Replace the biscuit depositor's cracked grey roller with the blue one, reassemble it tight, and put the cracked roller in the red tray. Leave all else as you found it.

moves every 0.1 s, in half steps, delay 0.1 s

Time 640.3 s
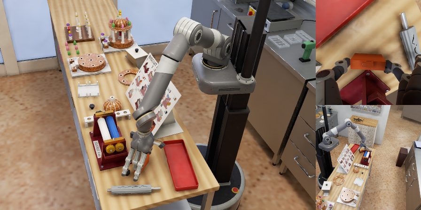C539 R497814535500600500456500410097t500437676i530624657m500557678r470624657e539671585

R502498501t500517500i500492506m500476498r500493506
R502484501t500523498i500492506m500472496r500492506
R500464500i500492506r500492506
R496444500500502500500i500492505m500471496r500492506
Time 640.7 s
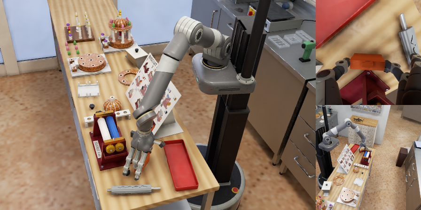C539 R498812535500600500456500410094t500438676i530614665m500555678r470615665e540670586

R491432501500506500500t500520499i500492505r500492505e521464517
R477432500500516500500i500492505r500492505
R461438500500526500500i500492505
R452442501500532500500i500492505r500494503
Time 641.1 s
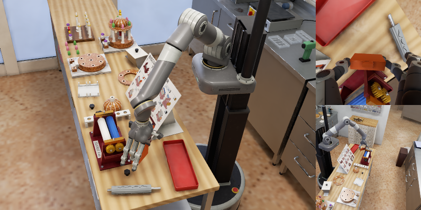C539 R494797535500600499448499415094t500439676i530605671m500556678r470605671e544663589

R450444502501534498500i500493504
R451442500501534498500
R449442499500534500500r500496502
R449444499500534500500
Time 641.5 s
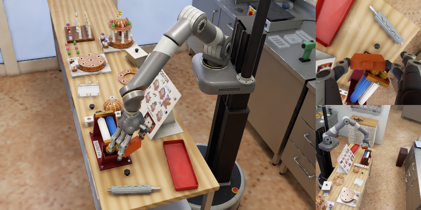C539 R483785535500600500427500431094t500439676i530597676m500556678r470600674e543661591

R451444500500534500500r500496502
R450444502500534500500
R451446500500534500500
R455460500500530500500
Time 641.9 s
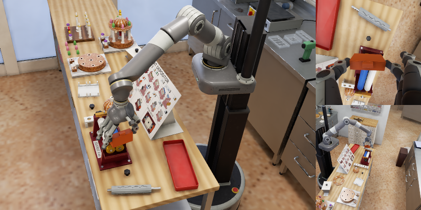C539 R471772535500600499412500453094t500439676i530597676m500556678r470596676e541662592

R463480501500524500500
R478514500500514500500
R491540501
R499542502
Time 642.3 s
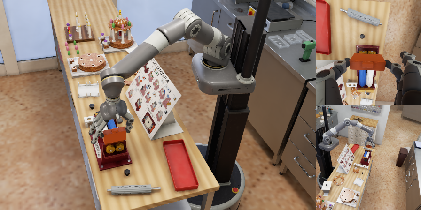C539 R465771535500600500405500467094t500439676i530597676m500555678r470596676e538665591

R500528500
R502516501
R502510501
R500504500
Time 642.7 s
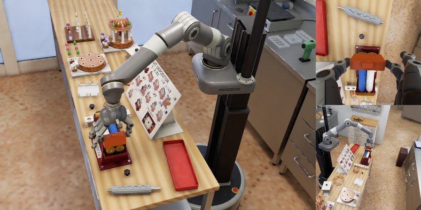C539 R465776535500600500406500467094t500439676i530597676m500555678r470596676e537668590

hold
hold
R500498500500502500500
hold
hold
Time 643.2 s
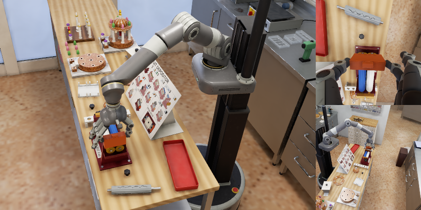C539 R465777535500600500405500468094t500439676i530597676m500555678r470596676e537668590

R504502501499498502500
R506506500
R506516500
R502530501
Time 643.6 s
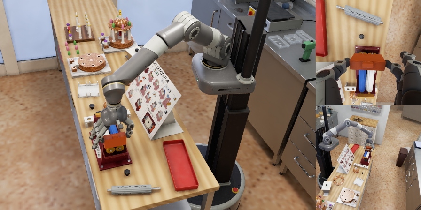C539 R465778535499600499406499467094t500439676i530597676m500555678r470596676e537668590

R499536502
R499536502
R499530502
R499522502
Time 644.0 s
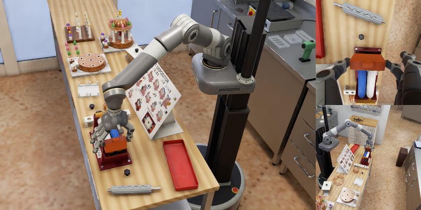C539 R466785535499600499406499467094t500439676i530597676m500555678r470596676e536670589

R499514502
R499508502
R500504500
hold
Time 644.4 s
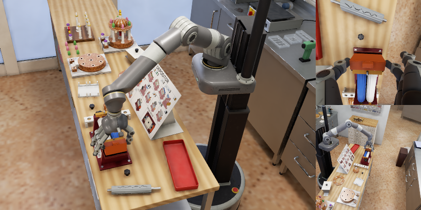C539 R465789535499600499406499467094t500439676i530597676m500555678r470596676e535672588

hold
hold
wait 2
R500502500502500501500
hold
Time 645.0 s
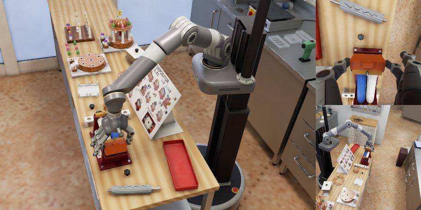C539 R466789535499600499406499467094t500439676i530597676m500555678r470596676e535672588

R500502500
R499504502
R499508502
R500510500
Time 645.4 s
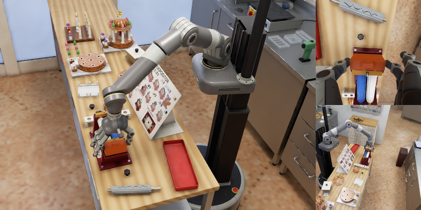C539 R465790535499600500406499467094t500439676i530597676m500555678r470596676e535673587

R500508500
R500506500
R500506500
R500504500
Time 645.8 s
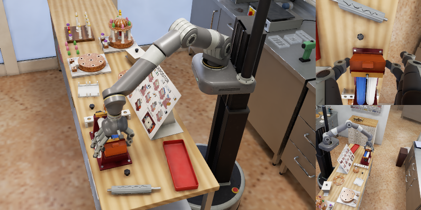C539 R465792535499600500406499467094t500439676i530597676m500555678r470596676e535674587

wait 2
Rt500510500m500485499
R500500500t500499500m500499500
Rt500499500m500501500
R500498500t500497500m500502500
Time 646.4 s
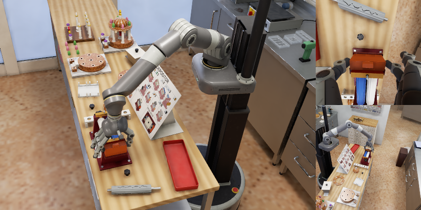C539 R465792535499600500406499467096t500437676i530597676m500557678r470596676e534674587

R500496500t500497501m500503500
R500492500t500489501i500508496m500512500r500508496
R499482502t500486500i500516491m500515500r500517490
R499468502t500489500i500520487r500520487
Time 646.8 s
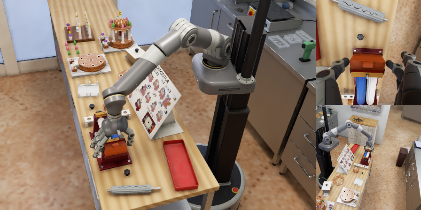C539 R465791535499600500406499467111t500430677i530601674m500565678r470600674e535674587

R502454501t500496499i500517488r500516489
R502448505t500501499i500512490r500513490e516474508
R502454533500498500500i500508493r500509493e516464519
R503464563e512452535
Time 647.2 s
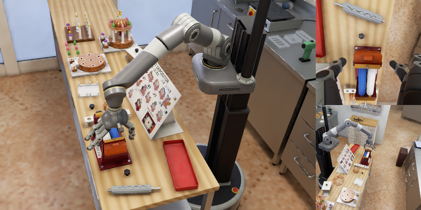C539 R466781536499600500406499467126t500424676i530621660m500573678r470620660e537669589

R504472589501498498500e512446546
R507478599501498498500r500501499
R509480600501496498500
R506480601
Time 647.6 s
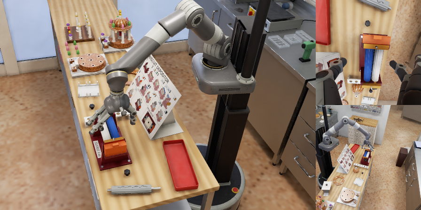C539 R467776553499600499406499465125t500425676i530624657m500573678r470624657e540657598

R506480601503496499500
R508480602
R508480602500498500500
R506480601500498500500
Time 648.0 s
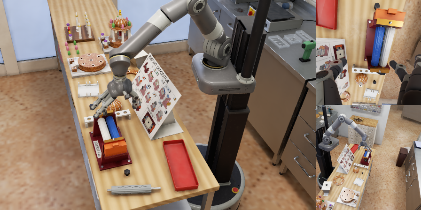C539 R468771579499600500407499462125t500425676i530624657m500573678r470625657e543647611

R505478603503496499500
R506480601
R508482602501498498500
R507486604501498498500
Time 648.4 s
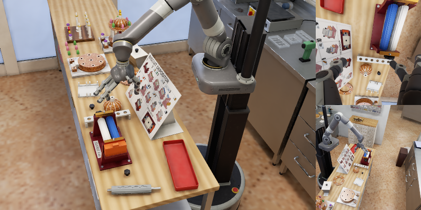C539 R470766601499600500408498460125t500425676i530624657m500573678r470625657e547640623

R505490603503496499500
R506494601
R508496602501498498500e508490529
R507498604501498498500
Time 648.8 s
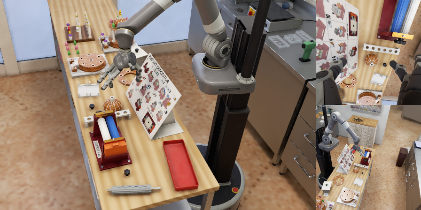C539 R471764624499600500409499458125t500425676i530624657m500573678r470625657e550636633

R505500603500496500500
R507502604
R507500604503498499500
R507498604503498499500
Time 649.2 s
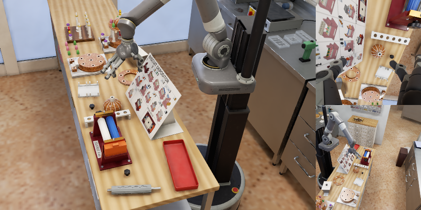C539 R473764648499600499410499456125t500425676i530624657m500573678r470625657e551634640

R505498603500498500500
R507500604500496500500
R507500604
R506502601502498501500
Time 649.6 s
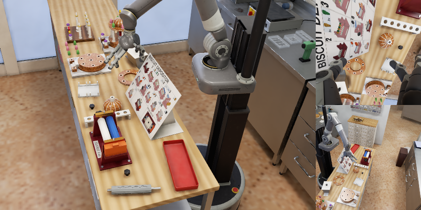C539 R474764668499600499412499453125t500425676i530624657m500573678r470625657e549634647

R507508599502498501500
R509516600503496499500
R507526599
R506536595500498500500
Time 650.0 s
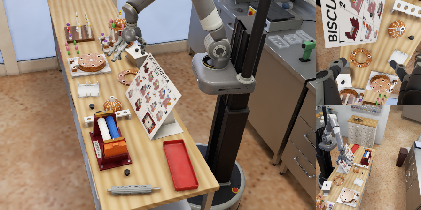C539 R476767693500600500413500451125t500425676i530624657m500573678r470625657e544636654

R504540594e456528537
R507542593502498501500
R507544593502496501500
R505542586
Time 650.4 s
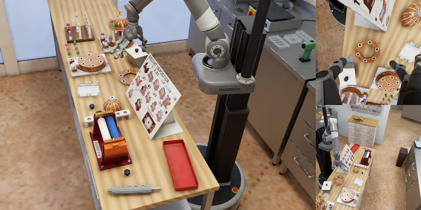C539 R477776714500600500414500449125t500425676i530624657m500573678r470625657e535642663

R505526553
hold
hold
hold
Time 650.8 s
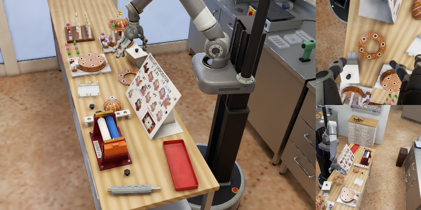C539 R478781724500600500414500449125t500425676i530624657m500573678r470625657e530647670

R501520541500498500500
R504540583500496500500
R507548597
R506544595501498503500
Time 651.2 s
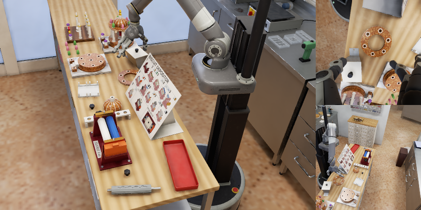C539 R478786735500600500415500447125t500425676i530624657m500573678r470625657e527651676

R508544591501496503500
R506544590
R505542586500498500500e484552554
R506534573502498501500
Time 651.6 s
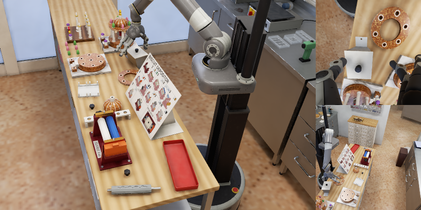C539 R479796756500600499416500445125t500425676i530624657m500573678r470625657e522662691

R505522549
R504514529
R502508518
R501506509
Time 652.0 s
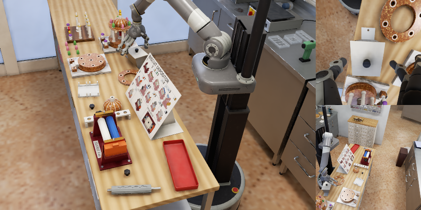C539 R480801766500600500417500445125t500425676i530624657m500573678r470625657e521670699

R500500504
R499498502500498500500
hold
hold
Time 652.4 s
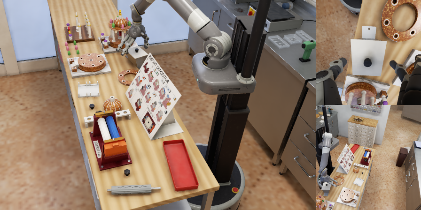C539 R480801767500600500417500444125t500425676i530624657m500573678r470625657e521671700

R500516500
R499532502
R499544502
R499550502
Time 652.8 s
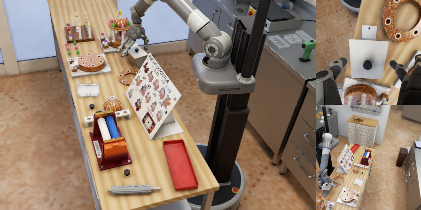C539 R480806767500600500417500444125t500425676i530624657m500573678r470625657e520674701

R500552500
R500550500
R500540500
R500528500
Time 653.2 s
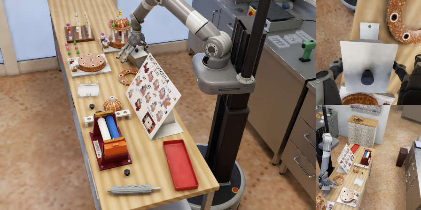C539 R480817767500600500417500444125t500425676i530624657m500573678r470625657e518681705

R500514500
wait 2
Rt500504500m500495500
Rt500512500m500487500
Rm500487500
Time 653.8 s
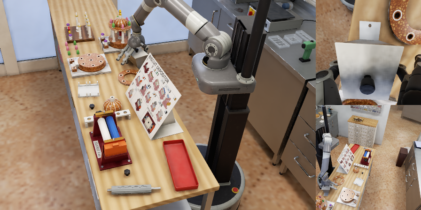C539 R480820767500600500417500444123t500426676i530624657m500572678r470625657e517683706

Rt500509500m500487500
Rt500505500m500487500
Rt500504500m500487500
Rt500506500m500488500
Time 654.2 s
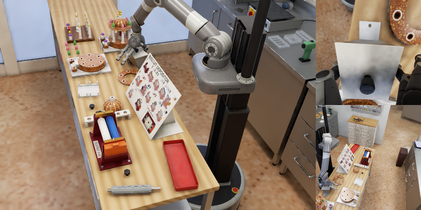C539 R480820767500600500417500444096t500437676i530624657m500556678r470625657e517683706

Rt500509500m500488500
Rt500510500m500488500
Rt500510500m500488500
Rt500511500m500501500
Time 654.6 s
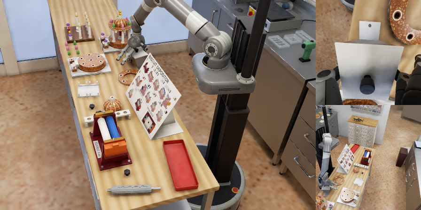C539 R480820767500600500417500444077t500443676i530624657m500543678r470625657e517683706

Rt500502500m500495499r500499501
Rt500507499i500494505m500483496r500494505
Rt500512499i500493506m500471493r500493506
Rt500515498i500492506m500471492r500492506
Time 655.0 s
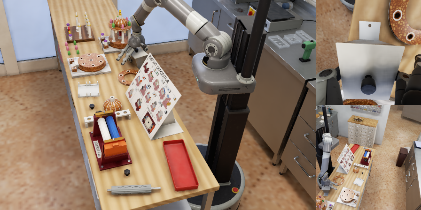C539 R480820767500600500417500444069t500449676i530623658m500541678r470623658e517683706

R500490500t500517498i500492506m500469492r500492506
R500480500t500517498i500492506r500492506
R500478500i500492505r500492505
R500482500i500492505m500471492r500492505
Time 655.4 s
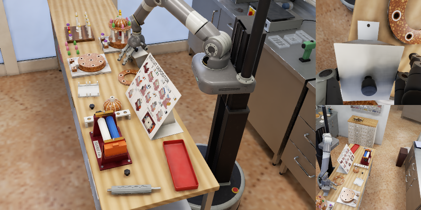C539 R480819767500600500417500444065t500451675i530613666m500539678r470613666e517682705

R500484500i500492505r500492505
Ri500492505r500492505
R503494499i500492505r500492505
Ri500493503r500493504
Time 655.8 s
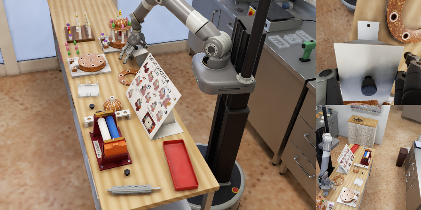C539 R480816767500600500417500444065t500451675i530605671m500539678r470605671e518680705

R500496500
hold
R501494498i500498501r500499500
R499484487
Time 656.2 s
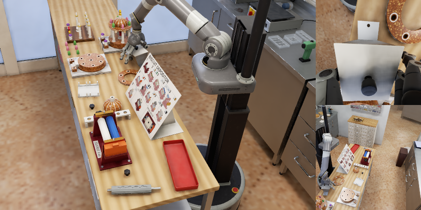C539 R480816767500600500417500444065t500451675i530596675m500539678r470597676e518680704

R497470475500502500500
R494454459r500498500e500458461
R493442446500502500500e502448449
R490430436
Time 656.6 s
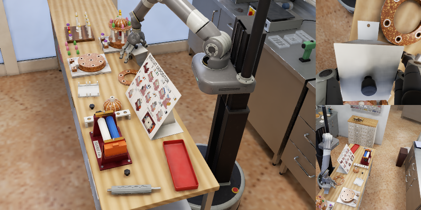C539 R479810762500600500417500445065t500451675i530595676m500539678r470596676e518674700

R491424430500502500500
R491422428498504499500
R491422428498504499500
R491422430
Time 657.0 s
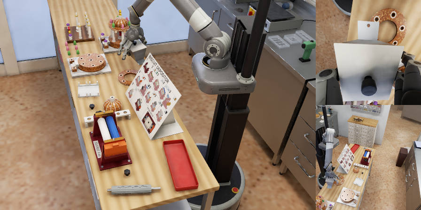C539 R477794747499600500416499447065t500451675i530595676m500539678r470594676e522660686

R491422428498502499500
R491422428498504499500
R491422428
R491422428498502499500
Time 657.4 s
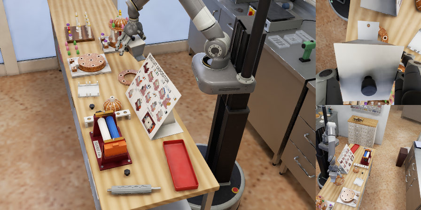C539 R476779733498600500415498448065t500451675i530595676m500539678r470594676e530648673

R489422429498502499500
R491424430498504499500
R489424429
R490428425499502497500
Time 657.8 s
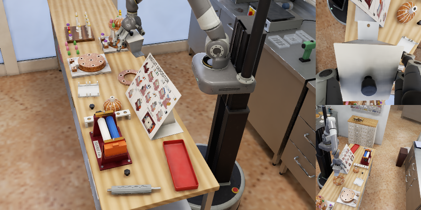C539 R474762717497600500414498450065t500451675i530595676m500539678r470594676e541639663

R490436421499504497500
R488452416498504499500
R488468410
R488482403498502499500
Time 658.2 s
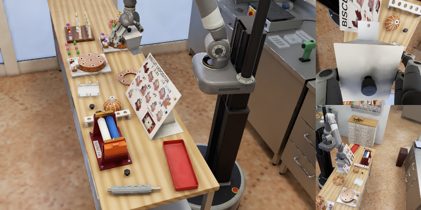C539 R471748700498600500412498452065t500451675i530595676m500539678r470594676e550633656

R486492398500504500500
R487498396500504500500e510496469
R486498398e507498471
R486498398497502501500
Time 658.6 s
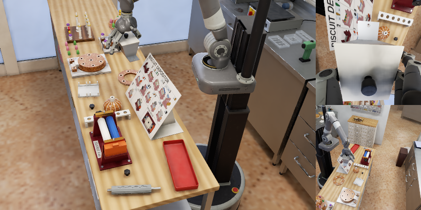C539 R468745675497600500411497455065t500451675i530595676m500539678r470594676e555632650

R488498399497504501500
R488496397497504501500
R487498396
R486502398499502502500
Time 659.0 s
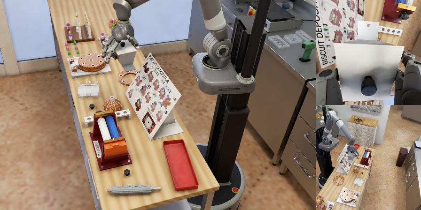C539 R465745652497600499410496458065t500451675i530595676m500539678r470594676e556632645

R487506401499504502500
R489512401498504499500
R489520401498504499500
R487526401
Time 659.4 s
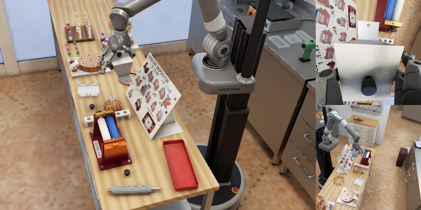C539 R463746633496600499409496460065t500451675i530595676m500539678r470594676e553633639

R488532403499502502500
R487534405499502504500
R487532405497504503500
R489532406497504501500e477528448
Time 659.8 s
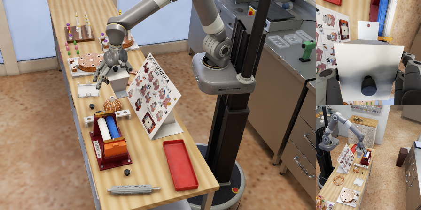C539 R459754608496600499408496462065t500451675i530595676m500539678r470594676e546638630

R487534405e476532446
R488534403499502502500
R487534405499504502500
R489532408
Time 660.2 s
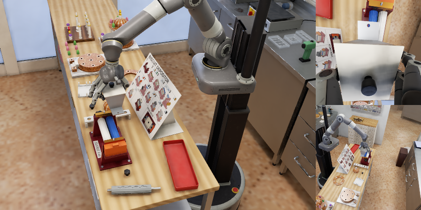C539 R457762586496600499407495465065t500451675i530595676m500539678r470594676e540645618

R489532412497502503500
R492536437
R497540464499502502500
R496532488
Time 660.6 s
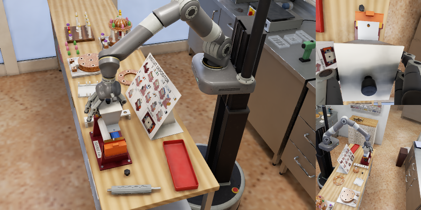C539 R455771567495600498406495467065t500451675i530595676m500539678r470594676e536654608

R499522497
R501512503
R501506503
hold
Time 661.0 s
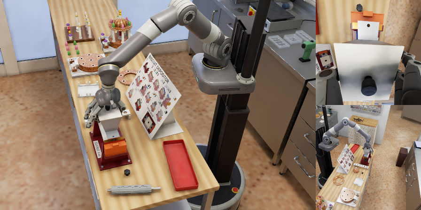C539 R454777566495600498406494467065t500451675i530595676m500539678r470594676e534657605

hold
hold
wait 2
R502498501
R503500503
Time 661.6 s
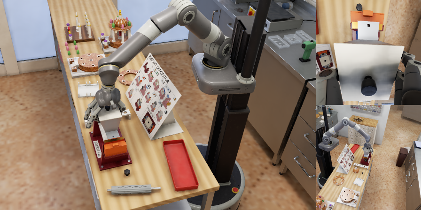C539 R454778566494600498406494467065t500451675i530595676m500539678r470594676e533657605

R503500503499498502500
hold
R500500500
R500504500
